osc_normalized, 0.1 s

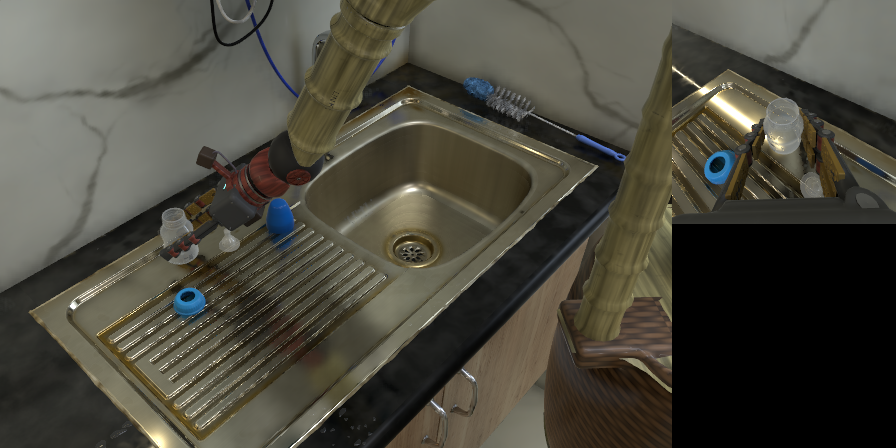R 329 742 877, 10 76 -64, 99 -13 0, 50. Camera -483 479 1611, 75 0 -66, -2 -100 -2

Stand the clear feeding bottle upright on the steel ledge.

[-0.003, -0.004, -0.008, 0.000, 0.000, 0.000, 0.46]
